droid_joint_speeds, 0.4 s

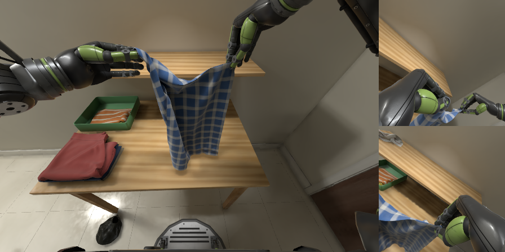R joints 112 40 -65 102 -93 93 -123, 462 -112 482, 4 19 -98, 98 18 8, 0, tips 16 34 124, 22 47 124, 4 46 125, -12 47 122, -28 49 109. L joints 84 77 -56 135 72 -26 125, 407 118 517, 13 -99 0, -99 -13 1, 0, tips 15 -41 125, 17 -51 126, 4 -46 125, -13 -47 122, -27 -49 110. Torso joints 395. Base. Head 0 46. Camera 103 1 606, 70 0 -72, 0 -100 0

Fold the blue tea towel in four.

[0.00, 0.01, 0.00, 0.00, 0.00, 0.00, -0.01, 1.00, 0.000, 0.000, 0.000, 0.000, 0.000, 0.000, 0.000, 0.000, 0.000, 0.000, 0.000, 0.000, 0.000, 0.000, 0.000, 0.00, -0.01, 0.00, 0.00, -0.03, -0.01, 0.03, 1.00, 0.000, 0.000, 0.000, 0.000, 0.000, 0.000, 0.000, 0.000, 0.000, 0.000, 0.000, 0.000, 0.000, 0.000, 0.000, 0.000, 0.000, 0.000, 0.000, 0.00, 0.00]
